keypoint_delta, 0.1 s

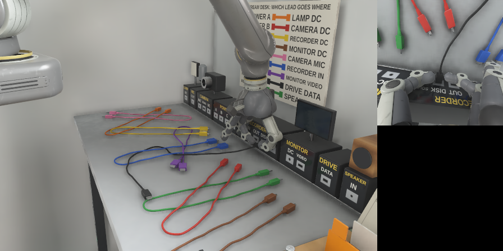R 195 370 865, 11 99 9, -56 -1 83, 19, tips 0 -23 157, 30 108 170, 0 20 160, -30 105 172. Base. Camera 1267, 0 34 94, 100 0 0

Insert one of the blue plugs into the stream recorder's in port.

R487487495503500496498500504t500498501i500509493m500503500r500512491 B500500500
